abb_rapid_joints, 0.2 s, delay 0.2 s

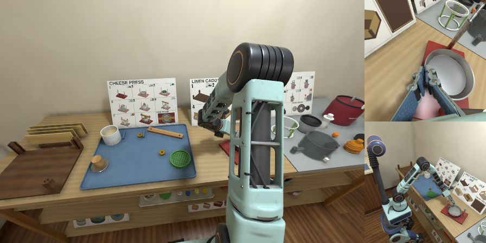R joints 14 36 12 113 93 -50 104, 542 -232 62, 24 -71 -66, -67 -62 42, 3. Torso joints 285. Base. Head -7 40. Camera 5 125 631, 77 -9 -64, -12 -99 0
MoveAbsJ [14.2,36.4,12.0,113.4,93.2,-49.9,104.1], vmax, fine, tool0;
g_MoveTo 3.5;
Set_torso [284.5];
Set_base [0.0,0.0,0.0];
Set_head [-7.0,39.5];

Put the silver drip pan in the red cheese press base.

MoveAbsJ [14.3,38.0,12.0,113.2,92.0,-50.0,105.7], vmax, fine, tool0;
g_MoveTo 0.1;
